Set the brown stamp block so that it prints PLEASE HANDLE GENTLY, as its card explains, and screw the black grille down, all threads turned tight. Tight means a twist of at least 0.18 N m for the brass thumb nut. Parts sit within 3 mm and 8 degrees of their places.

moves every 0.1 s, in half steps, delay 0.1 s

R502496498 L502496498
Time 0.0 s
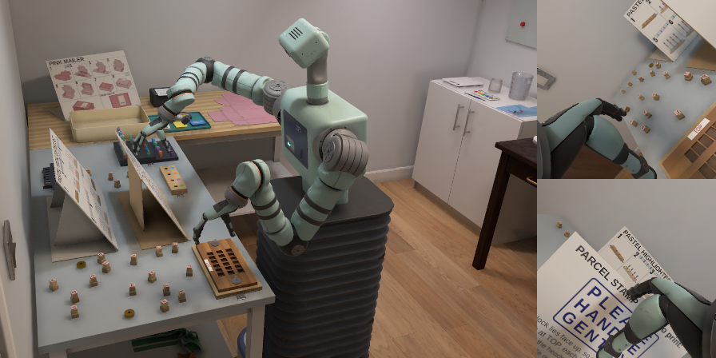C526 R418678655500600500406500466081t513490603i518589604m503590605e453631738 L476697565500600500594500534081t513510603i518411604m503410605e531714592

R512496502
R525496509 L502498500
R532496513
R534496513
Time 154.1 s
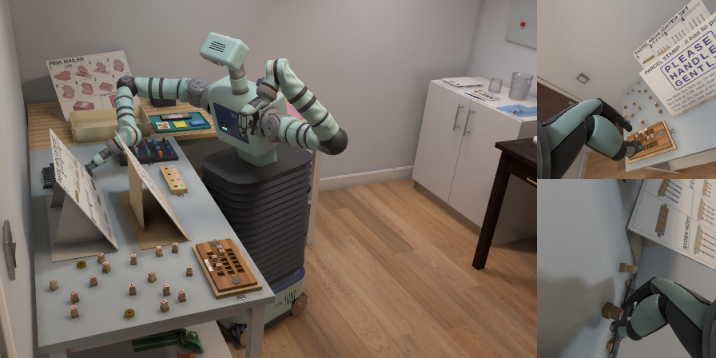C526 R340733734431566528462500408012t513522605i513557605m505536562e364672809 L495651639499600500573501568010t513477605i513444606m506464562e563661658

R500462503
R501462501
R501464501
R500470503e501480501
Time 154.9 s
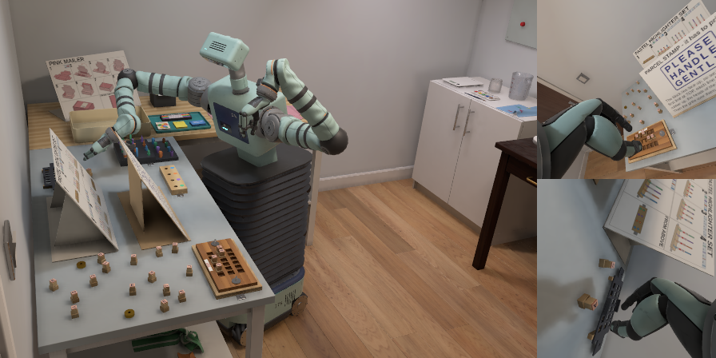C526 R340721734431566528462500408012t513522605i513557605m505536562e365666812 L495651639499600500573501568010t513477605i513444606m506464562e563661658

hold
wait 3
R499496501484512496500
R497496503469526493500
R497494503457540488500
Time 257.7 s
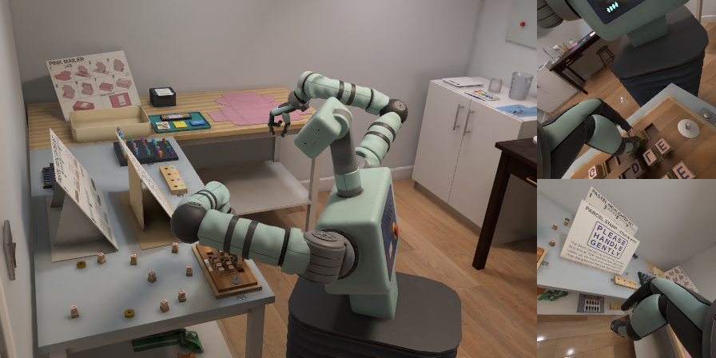C526 R518666680500600500405500530010t513523604i513555605m505536562e612642676 L492729588491597476409483463002t512471605i513449605m506463556e466662523

L500500494520500492500e491518465
L496500487524500490500
L496502487524500490500
L498504488522500491500
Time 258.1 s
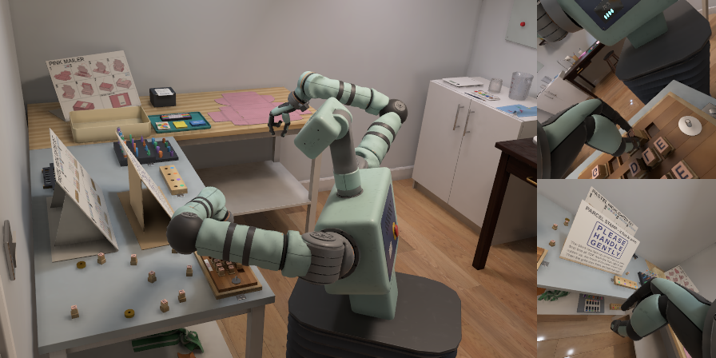C526 R518666679500600500404500530010t513523604i513555605m505536562e612642677 L492729587497600491408494461003t513471605i513449605m506463556e465665516

L498506488517500493500t502492498
L500504492509500495500
L501504496
L501502496
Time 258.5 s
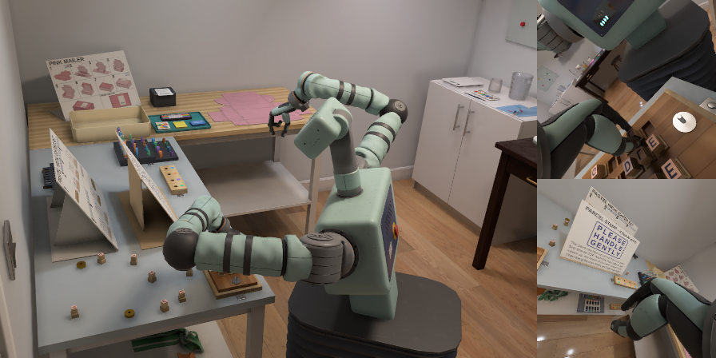C526 R518666680500600500405500530010t513523604i513555605m505536562e612642676 L492731586502600501408502461002t513471605i513449606m506463556e464671509

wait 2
Lt501495499i501505499
Lt500498500i500502500
Lt500501500i500499500
Lt500501500
Lt500502500i500499500
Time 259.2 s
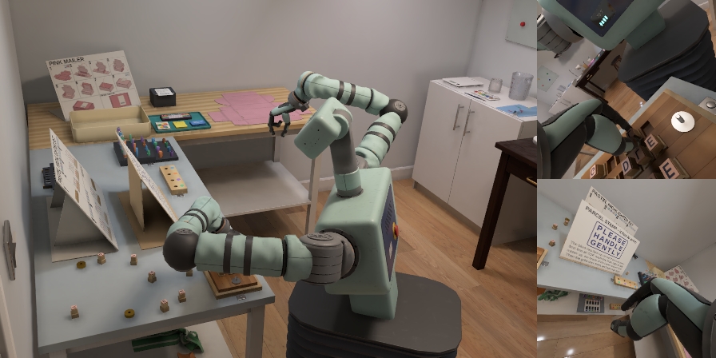C526 R518666680500600500405500530010t513523604i513555605m505536562e612642677 L491731586502600501408502461004t513472605i513447606m506463556e464671508

Lt501503500i500498500
Lt501504500i500496500
Lt500504500
Lt500504500i500499500m500500501
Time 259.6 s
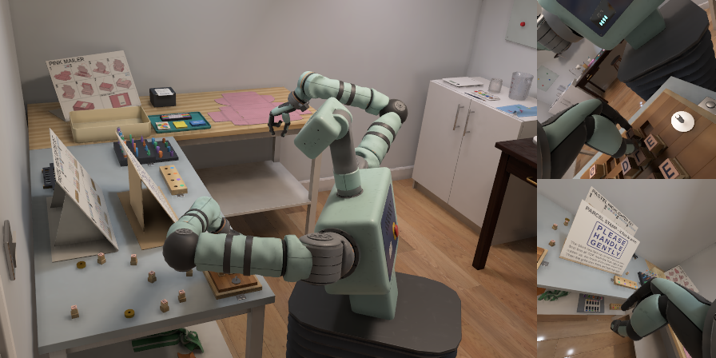C526 R518666680500600500405500530010t513523604i513555605m505536562e612642677 L492731586502600501408502461008t513474605i513444606m506463556e464671508

hold
Lt500504500
Lt500504500
L499494498
L497468497500498500500t499505500
L489446491500490500500
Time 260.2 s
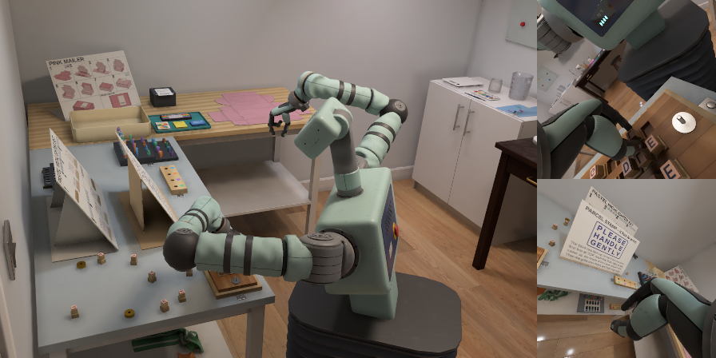C526 R518666680500600500405500530010t513523604i513555605m505536562e612642677 L492731586502600501408502461010t513476604i513444606m506463557e464671508

L456454474500460500500t500502500m500500501
L421470455499428498500t500498500m500501503e512468409
L403484444499412498500t500497500e519468400
L398494441498406501500t500497500m500501503e526472406
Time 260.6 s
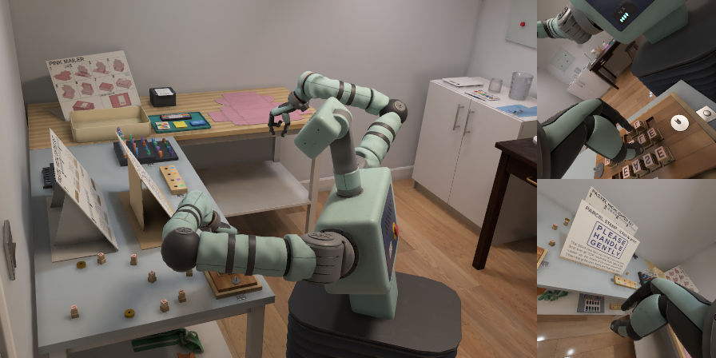C526 R518666680500600500404500530010t513523604i513555605m505536562e612642676 L482722581502600501424502435013t513480605i513444606m506464558e465664496

L396498442498406501500m500500502e528470422
L396496442498406501500e530462441
L397496444498406501500
L397496444499404503500m499499501
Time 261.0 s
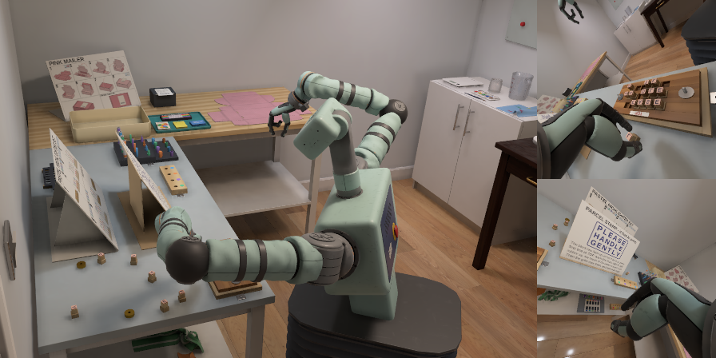C526 R518666679500600500405500530010t513523604i513555605m505536562e612642676 L458722568502600500485501401010t513477605i513444606m506464561e472656478

L396498442499404503500
L396498442499406503500
L395496444497406503500
L395496444497404503500
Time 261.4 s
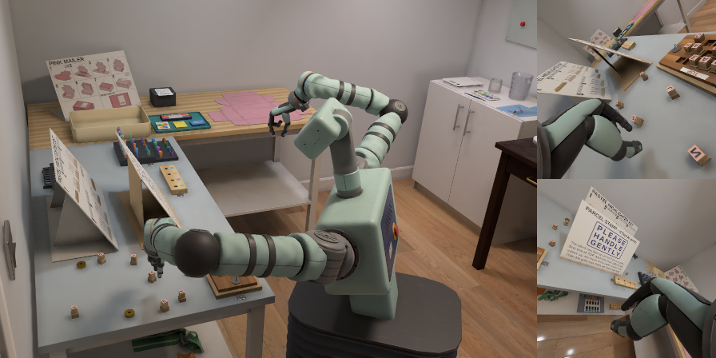C526 R518666679500600500405500530010t513523604i513555605m505536562e612642677 L435722556502600501555500416010t513477605i513444606m505464562e476649474

L394496443497404503500e485490540
L395496444497404503500
L395496444497406503500
L398498448497408503500
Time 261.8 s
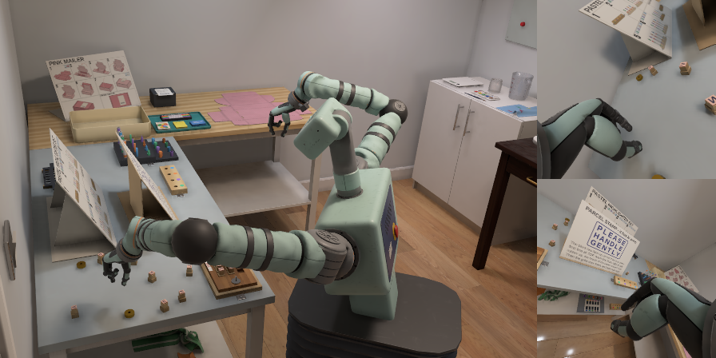C526 R518666679500600500405500530010t513523604i513555605m505536562e612642676 L412721543502600501597499474010t513477605i513444606m505464562e474646481

L408504453497416503500
L424512458497430503500
L454532474497456503500
L482550489497480503500e484538545
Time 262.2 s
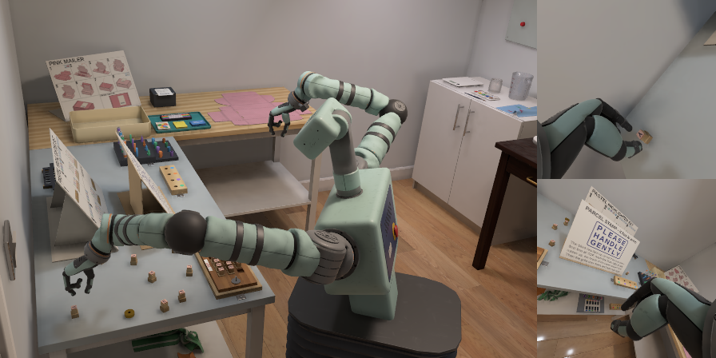C526 R518666680500600500405500530010t513523604i513555605m505536562e612642676 L392723533501600501594498535010t513477605i513444606m505464562e468651495

L497548497
L502534499
L502518499
hold
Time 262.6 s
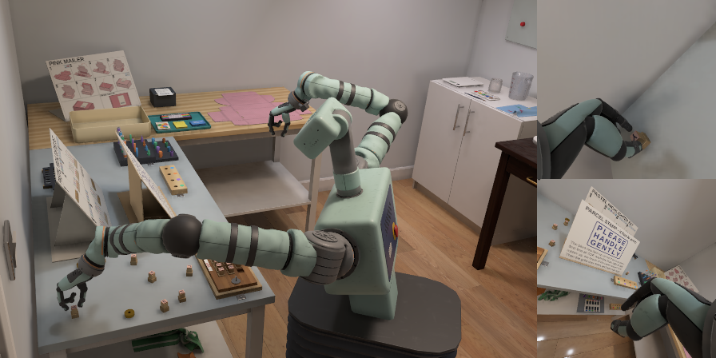C526 R518666679500600500405500530010t513523604i513555605m505536562e612642676 L389733531500600500590500544010t513477605i513444606m505464562e466657501

hold
L504498499
hold
hold
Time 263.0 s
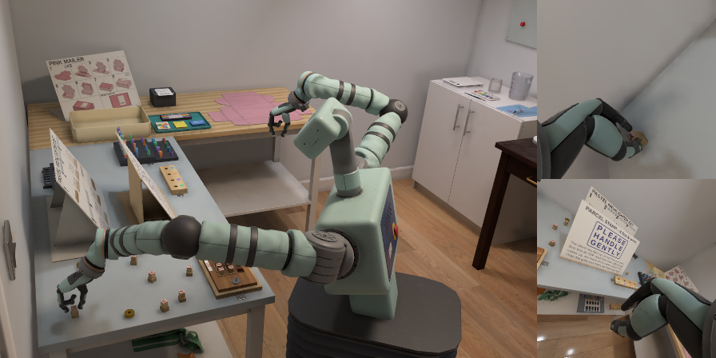C526 R518666680500600500405500530010t513523604i513555605m505536562e612642676 L389734531500600500590500543010t513477605i513444606m505464562e466658501

hold
Lt500495500i500507500
hold
Lt500495500i501508499
Li501507499
Lt500496498i501506498
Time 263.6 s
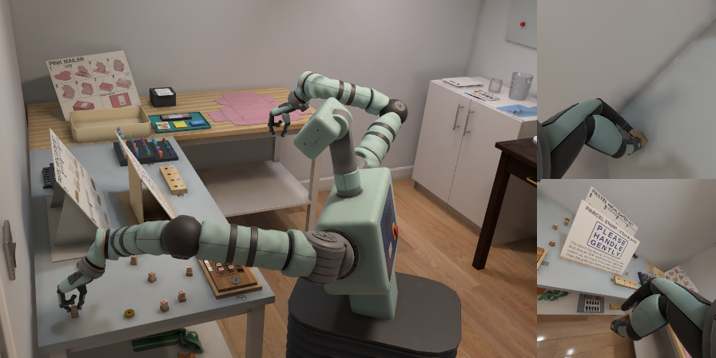C526 R518666679500600500405500530010t513523604i513555605m505536562e612642676 L389734531500600500590500543004t513474605i513450606m505464562e466658501

Lt500493498i500507498m500500498
L502480499m501500497
L502452499t501494498i501505498
L516434505498512501500i501506498m500500497
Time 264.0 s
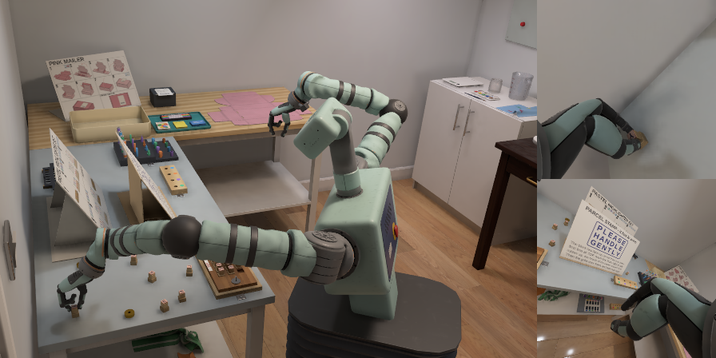C526 R518666679500600500405500530010t513523604i513555605m505536562e612642676 L389733531500600500590500543004t513474605i513451606m505463560e466657501

L543428516498532501500
L568442529496556499500
L592472541493578498500m500500498
L605492549493590498500e527478437
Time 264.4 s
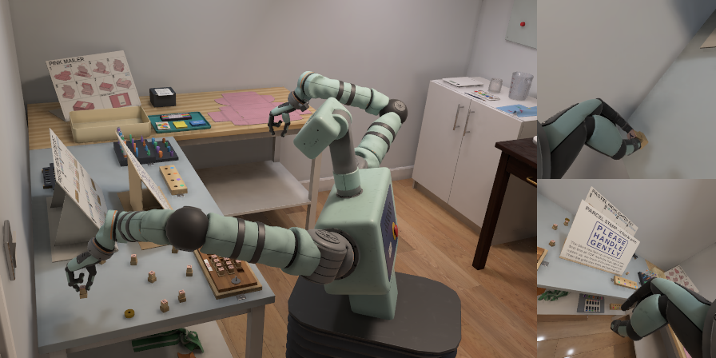C526 R518666680500600500405500530010t513523604i513555605m505536562e612642676 L397719535499600498598502521004t513474604i513451606m505463558e470647492

L608498551492594496500
L610498552492594494500
L612500551491594492500
L610500552491594490500
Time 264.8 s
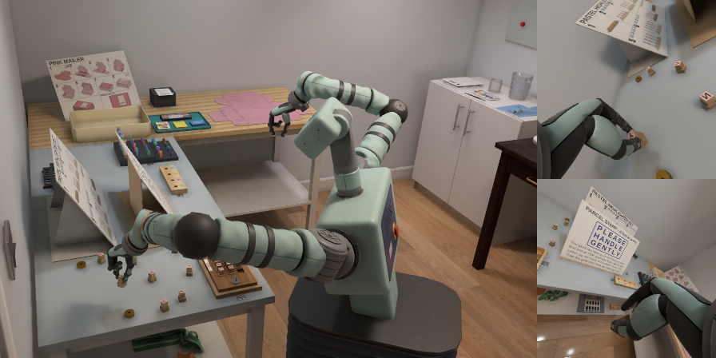C526 R518666679500600500405500530010t513523604i513555605m505536562e612642677 L420718547497600492589499453004t513474604i513451606m505463556e475644479

L610500552491594490500
L610498552490594488500
L608498552490594486500
L608498552491594486500
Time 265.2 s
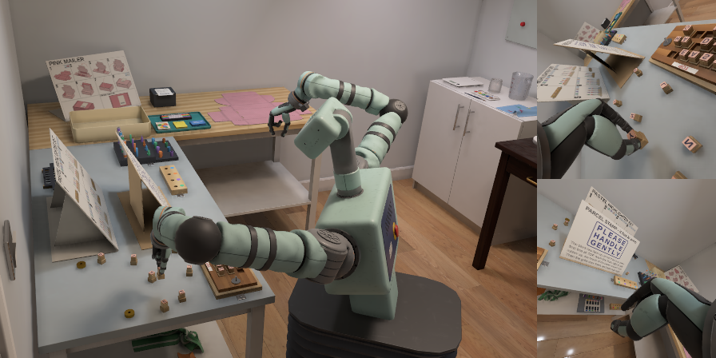C526 R518666679500600500405500530010t513523604i513555605m505536562e612642677 L444719558495599486537489408004t513474604i513451606m505463556e476644478

L610500552491594484500e471522549
L610500552489592485500e471520568
L608498551488590483500e470524580
L600498547488584483500e474528592
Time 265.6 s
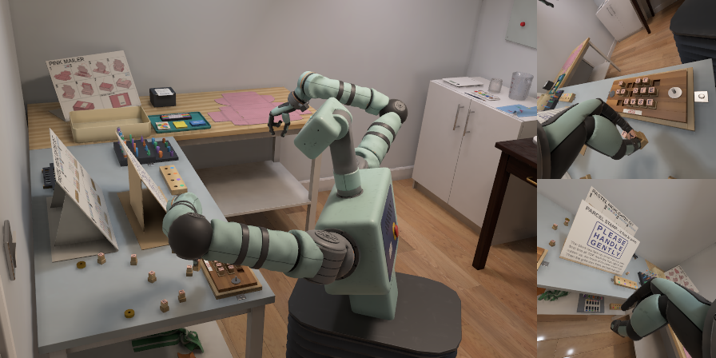C526 R518666679500600500405500530010t513523604i513555605m505536562e612642677 L467719569493598482467480407004t513474604i513451606m505463556e471648488

L591498543491576484500e481524596
L578498537491564486500
L565500528492552488500
L550502520495540489500
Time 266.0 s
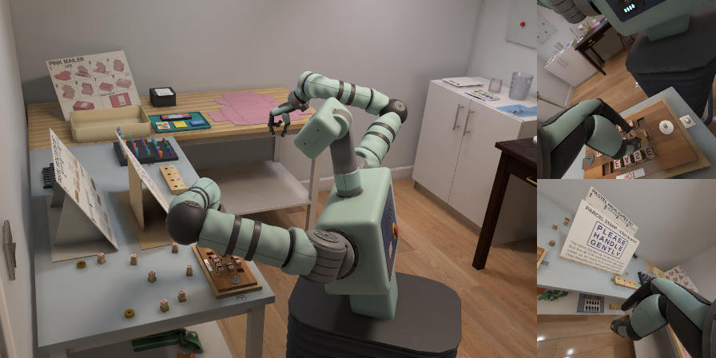C526 R518666680500600500405500530010t513523604i513555605m505536562e612642677 L486719579492597478421480442004t513474604i513451606m505463556e467652507

L535506512496528493500
L521506506499516496500
L509502501499508498500
hold
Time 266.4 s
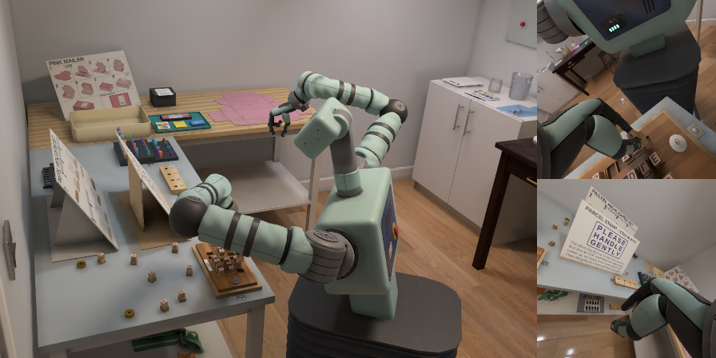C526 R518666680500600500405500530010t513523604i513555605m505536562e612642677 L494720582492597476409484463004t513474604i513451606m505463556e466655517

hold
hold
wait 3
L503516497501498497500
L503534495505498496500
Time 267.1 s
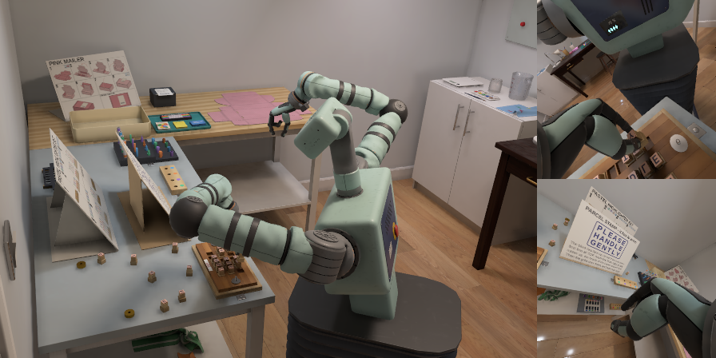C526 R518666680500600500405500530010t513523604i513555605m505536562e612642677 L494720583492597476408484464004t513474604i513451606m505463556e466655518

L502532493
L501520496
L501512497
L502506499
